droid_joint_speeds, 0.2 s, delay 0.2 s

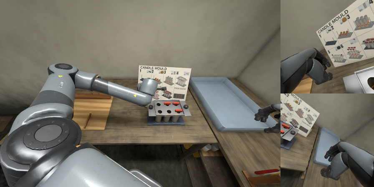R joints 7 72 6 131 65 -81 32, 511 -325 295, -1 -1 -100, 99 13 -1, 34, tips 17 22 123, 26 72 125, 6 72 124, -13 40 66. L joints 64 71 -81 129 37 -94 119, 543 224 181, 9 8 -99, -74 -67 -12, 19, tips 17 -29 123, 25 -64 125, 6 -65 125, -13 -40 66. Torso joints 627. Base. Head 27 45. Camera 123 37 645, 63 32 -70, 46 -89 0

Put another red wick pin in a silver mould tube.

[0.01, 0.00, -0.01, 0.00, 0.00, 0.00, 0.00, 0.64, 0.000, 0.000, 0.000, 0.000, 0.000, 0.000, 0.000, 0.000, 0.000, 0.000, 0.000, 0.000, -0.21, 0.41, 0.19, -0.03, 0.31, -0.01, 0.28, 0.80, 0.000, 0.000, 0.000, 0.000, 0.000, 0.000, 0.000, 0.000, 0.000, 0.000, 0.000, 0.000, 0.000, 0.000, 0.000, 0.00, 0.00, 0.00]
